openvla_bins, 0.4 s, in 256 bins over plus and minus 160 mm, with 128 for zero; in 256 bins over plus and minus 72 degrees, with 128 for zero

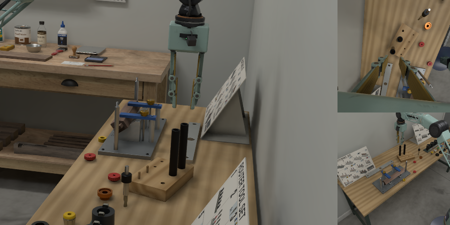R 48 -40 1605, -6 95 32, -100 -8 4, 44. Camera 1558, 6 -95 -30

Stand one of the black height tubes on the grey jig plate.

131 147 117 128 128 128 64
